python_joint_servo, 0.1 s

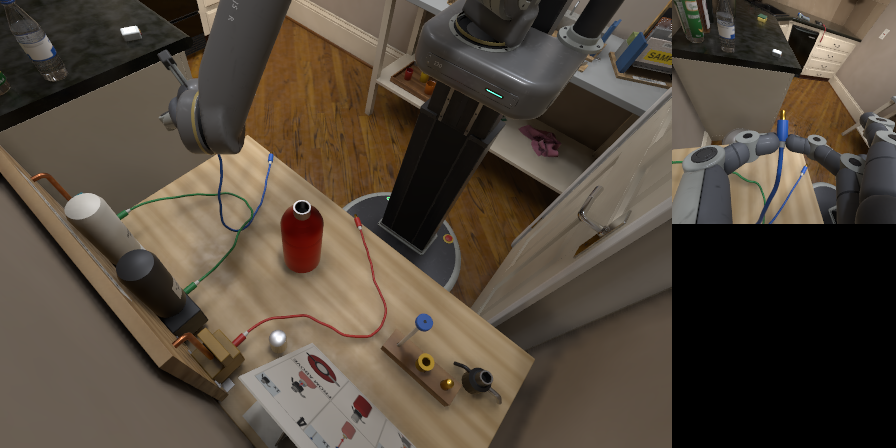R joints 22 51 8 96 135 -87 66, 510 -378 297, -36 -78 -51, -93 28 24, 7, tips 0 -18 159, 30 105 171, 0 12 161, -30 112 167. Torso joints 948. Camera 816 195 792, -46 -29 -84, -63 77 8
arm.servo_j([0.393, 0.898, 0.140, 1.672, 2.359, -1.523, 1.146])
arm.gripper.move(0.007)
arm.move_thumb(0.000, -0.018, 0.159)
arm.move_index(0.030, 0.105, 0.171)
arm.move_middle(0.000, 0.012, 0.161)
arm.move_ring(-0.030, 0.112, 0.167)
torso.move(0.948)

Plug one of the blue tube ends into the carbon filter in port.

arm.servo_j([0.348, 0.806, 0.174, 1.811, 2.153, -1.514, 1.120])
arm.gripper.move(0.000)
arm.move_thumb(0.000, -0.002, 0.149)
arm.move_index(0.030, 0.103, 0.172)
arm.move_middle(0.000, -0.014, 0.143)
arm.move_ring(-0.030, 0.106, 0.171)
